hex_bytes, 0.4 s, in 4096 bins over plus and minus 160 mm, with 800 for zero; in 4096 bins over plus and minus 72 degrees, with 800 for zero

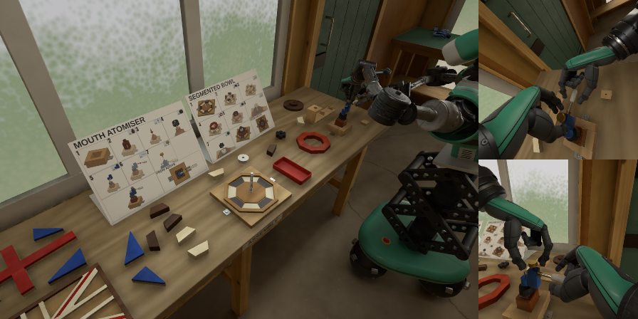R 577 656 1274, -74 63 -23, -58 -41 70, 15, tips 15 26 124, 15 68 126, 6 44 74, -10 40 66, -22 40 60. L 534 627 1234, 0 100 -1, -4 -1 -100, 27, tips 15 -26 125, 24 -68 125, 7 -68 125, -10 -41 65, -22 -39 58. Base. Camera 789, 1 63 78, 100 -1 0

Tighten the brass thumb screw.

800800800800800800DA88008008008008008008008008008008008008008008008087FB7FD7FE80C36AB5F8008008008008008008008008008007FF8197FC80180D800800800
